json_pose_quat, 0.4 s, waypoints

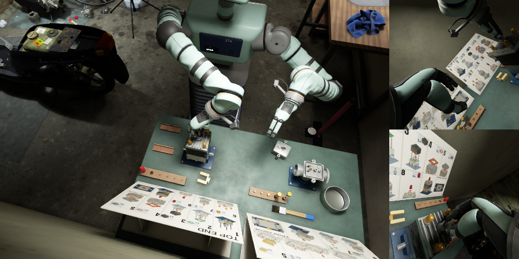R 568 10 222, 0 -1 -100, 46 -89 0, 6, tips 10 28 105, 22 45 105, 6 48 105. L 508 260 242, 41 -13 -90, -86 26 -43, 37, tips 12 -14 105, 17 -64 105, 4 -64 106. Base. Camera 933 94 969, -45 -12 -89, -24 97 -1
{"right": {"position": [0.568, 0.010, 0.222], "rotation": [0.002, 0.971, 0.239, -0.002], "gripper": 0.006, "thumb": [0.010, 0.028, 0.105], "index": [0.022, 0.045, 0.105], "middle": [0.006, 0.048, 0.105]}, "left": {"position": [0.508, 0.260, 0.242], "rotation": [0.131, -0.582, 0.783, -0.180], "gripper": 0.037, "thumb": [0.012, -0.014, 0.105], "index": [0.017, -0.064, 0.105], "middle": [0.004, -0.064, 0.106]}, "base": [0.000, 0.000, 0.000]}

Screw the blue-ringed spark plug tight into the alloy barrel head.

{"right": {"position": [0.568, 0.010, 0.221], "rotation": [0.002, 0.971, 0.241, -0.003], "gripper": 0.021, "thumb": [0.013, 0.022, 0.105], "index": [0.021, 0.055, 0.105], "middle": [0.006, 0.054, 0.105]}, "left": {"gripper": 0.038, "thumb": [0.012, -0.013, 0.105], "index": [0.017, -0.063, 0.105], "middle": [0.004, -0.063, 0.105]}, "base": [0.000, -0.001, 0.000]}
